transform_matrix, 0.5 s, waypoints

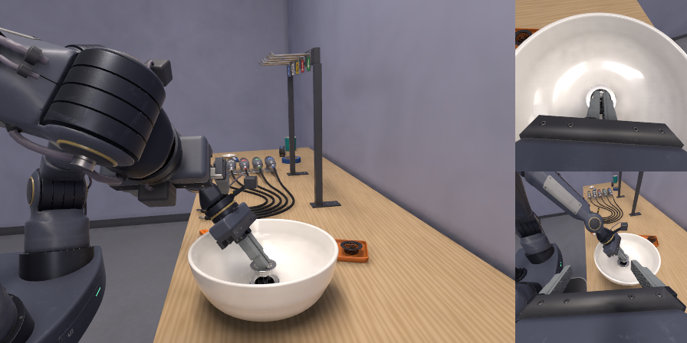R 426 -203 295, 8 86 -51, 100 -10 -1, 110. L 549 -24 76, 55 -25 -80, -41 -91 0, 4. Camera 497 -664 416, 8 97 -23, 99 -9 -5
right matrix: 0.057 0.995 0.078 0.426 0.507 -0.096 0.856 -0.203 0.860 -0.010 -0.510 0.295; gripper: 0.110
left matrix: 0.726 -0.410 0.552 0.549 -0.327 -0.912 -0.248 -0.024 0.605 -0.001 -0.796 0.076; gripper: 0.004

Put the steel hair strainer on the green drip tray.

right matrix: 0.057 0.995 0.079 0.426 0.508 -0.097 0.856 -0.203 0.859 -0.009 -0.512 0.295
left matrix: 0.767 -0.270 0.582 0.542 -0.215 -0.963 -0.164 0.061 0.605 0.000 -0.796 0.157; gripper: 0.000
